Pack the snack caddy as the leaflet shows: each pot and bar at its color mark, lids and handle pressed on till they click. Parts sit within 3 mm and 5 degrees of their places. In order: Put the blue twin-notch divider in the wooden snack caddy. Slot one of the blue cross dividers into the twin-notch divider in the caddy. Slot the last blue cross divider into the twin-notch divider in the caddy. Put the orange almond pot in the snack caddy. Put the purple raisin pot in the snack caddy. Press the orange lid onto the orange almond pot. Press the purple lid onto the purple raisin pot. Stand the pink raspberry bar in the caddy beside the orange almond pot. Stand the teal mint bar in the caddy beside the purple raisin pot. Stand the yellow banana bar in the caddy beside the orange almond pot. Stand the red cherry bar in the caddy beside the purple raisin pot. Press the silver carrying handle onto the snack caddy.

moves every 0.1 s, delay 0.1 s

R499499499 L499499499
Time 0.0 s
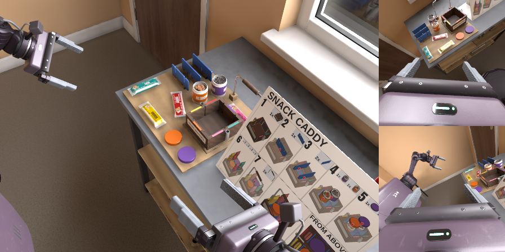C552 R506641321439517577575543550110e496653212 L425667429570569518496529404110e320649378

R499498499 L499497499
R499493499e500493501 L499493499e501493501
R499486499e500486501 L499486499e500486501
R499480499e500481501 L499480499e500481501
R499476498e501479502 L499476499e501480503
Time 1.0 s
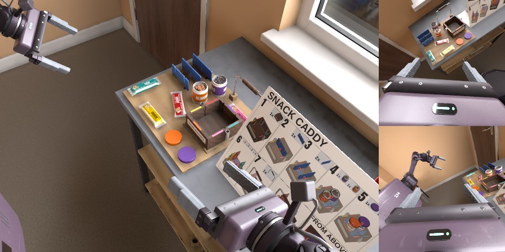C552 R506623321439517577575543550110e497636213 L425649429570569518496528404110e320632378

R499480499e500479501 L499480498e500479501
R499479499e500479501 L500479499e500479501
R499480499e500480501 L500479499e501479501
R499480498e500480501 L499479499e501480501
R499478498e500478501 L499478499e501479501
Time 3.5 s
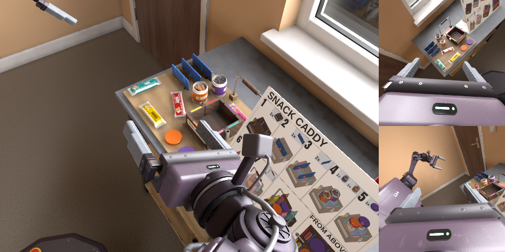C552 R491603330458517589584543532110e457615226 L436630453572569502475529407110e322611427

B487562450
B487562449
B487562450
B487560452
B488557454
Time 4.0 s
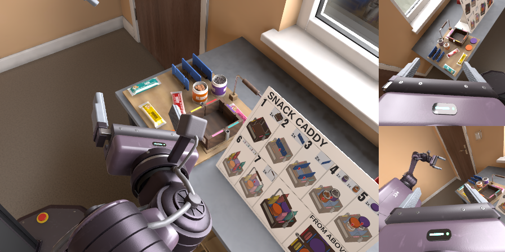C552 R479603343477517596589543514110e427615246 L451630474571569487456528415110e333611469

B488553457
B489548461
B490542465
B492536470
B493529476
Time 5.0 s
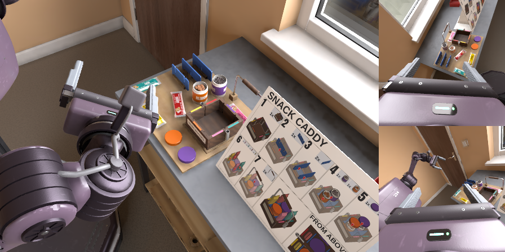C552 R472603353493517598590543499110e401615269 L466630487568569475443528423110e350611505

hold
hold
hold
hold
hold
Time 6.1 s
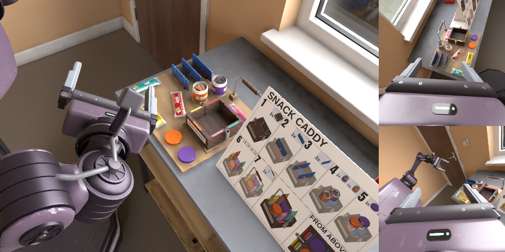C552 R472603353493517598590543499110e402615269 L473644484561572467435522427086e359609510

L520548489498508507460e538496515
L520548488498507506460e539496514
L520548488498507506461e543497511
L519548489499507506500e546497507
L519548490500506506500e548498505
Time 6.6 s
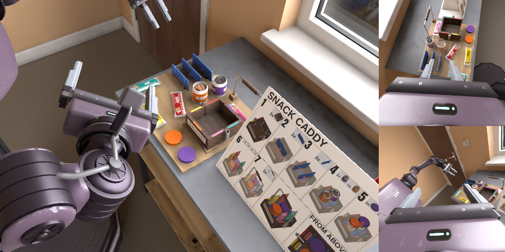C552 R472603353493517598590543499110e401615269 L486674477544578455422508438020e381608516

L519548490500506506500e550501502
L518546490500506506500e551503499
L514539492501505504500
L510527495501503502500
L503514497
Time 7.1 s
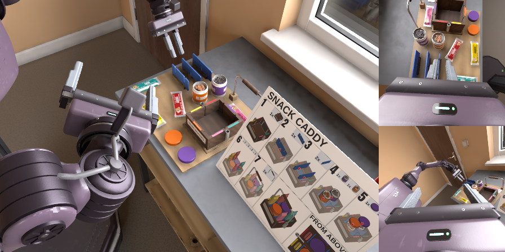C552 R472603353493517598590543499110e401615269 L494697473532582452416500445020e404609515

hold
hold
hold
hold
hold
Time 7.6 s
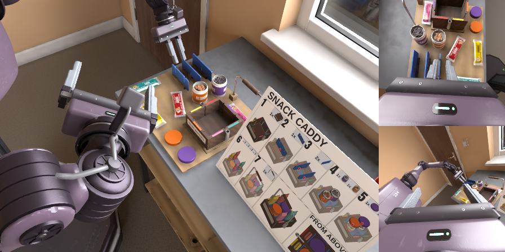C552 R472603353493517598590543499110e401615269 L495699473531582452416500446020e404609515

hold
L499498499
hold
hold
hold
L499509501
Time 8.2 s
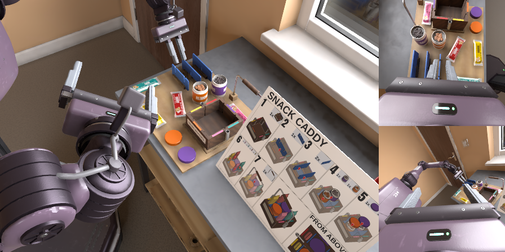C552 R472603353493517598590543499110e401615269 L495699473531582452416500446020e404609515

L499519503
L500524503
L500524502
L499525501
L498525499
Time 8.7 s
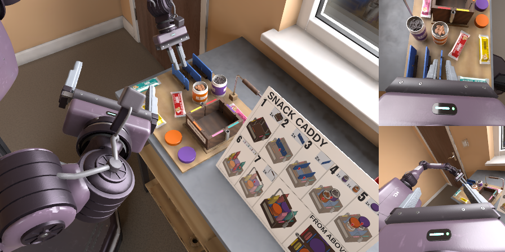C552 R472603353493517598590543499110e401615269 L495710474531582452416500446020e411610514

L499518499
L499509500
L499503499
hold
hold
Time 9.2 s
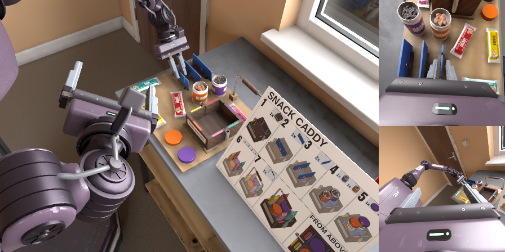C552 R472603353493517598590543499110e401615269 L495717474531582452416500446020e414611513

L499499500500500500480
hold
hold
hold
hold
hold
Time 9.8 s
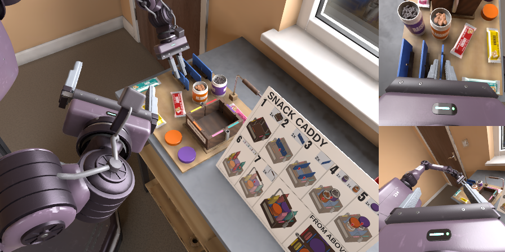C552 R472603353493517598590543499110e401615269 L496718474531582452416500446004e414611513

L498497499
L498488499
L499478498
L503467491500500500500
L507461484
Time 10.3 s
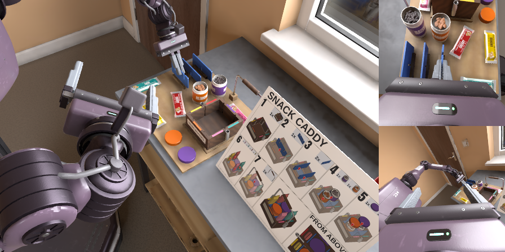C552 R472603353493517598590543499110e401615269 L496709473531582452416500445003e410610514

L511460476
L514465469
L518477462
L521489457
L522496454
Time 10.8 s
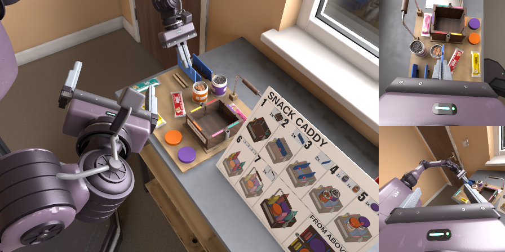C552 R472603353493517598590543499110e401615269 L504694457531582452416500445003e416610512

L522499454e538502484
L521500455
L522500455
L520507456
L519511458
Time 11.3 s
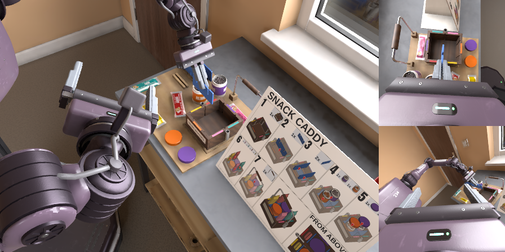C552 R472603353493517598590543499110e401615269 L517695432531582452416500446003e436612501

L514512467
L509511478
L504506489
hold
hold
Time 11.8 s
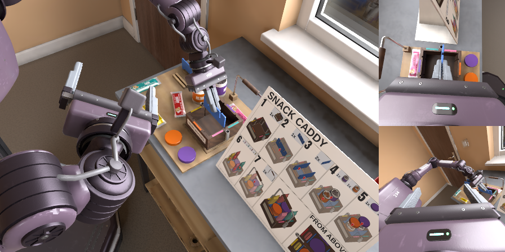C552 R472603353493517598590543499110e401615269 L523701419531582452416500445003e444614494

hold
hold
hold
L500500500
L500500501
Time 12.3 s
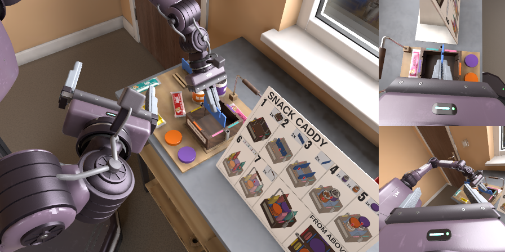C552 R472603353493517598590543499110e401615269 L523701419531582452416500445003e444614493

L499501501
L499502500
L499503500
L499503499
L498504499
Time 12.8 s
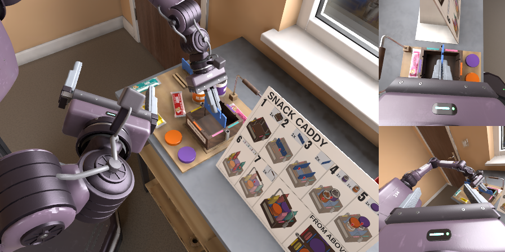C552 R472603353493517598590543499110e401615269 L523702420531582452416500445003e444615493

L498504500
L498504500
hold
hold
hold
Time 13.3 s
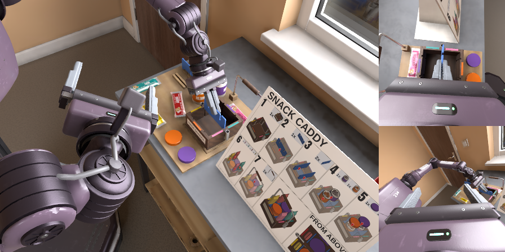C552 R472603353493517598590543499110e401615269 L523704420531582452416500445003e444616493

hold
L499499500
L499505500
L499514500
L499519500
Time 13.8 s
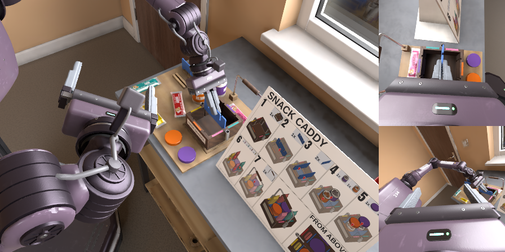C552 R472603353493517598590543499110e401615269 L523706420531582452416500446003e445617492

L498519500
L499515500
L498511500
L499506500
hold
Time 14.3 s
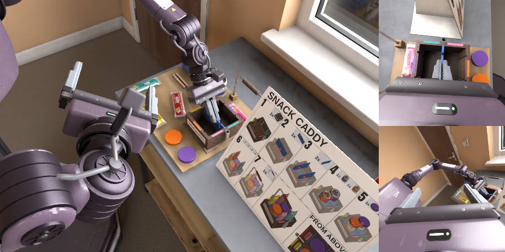C552 R472603353493517598590543499110e401615269 L523714420531582452416500445003e446620490

hold
hold
L499500500500500500517
hold
hold
hold
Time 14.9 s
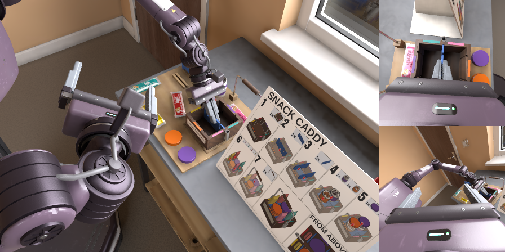C552 R472603353493517598590543499110e401615269 L523715420531582452416500445012e446620490

hold
hold
L498497500
L497485503
L496474509
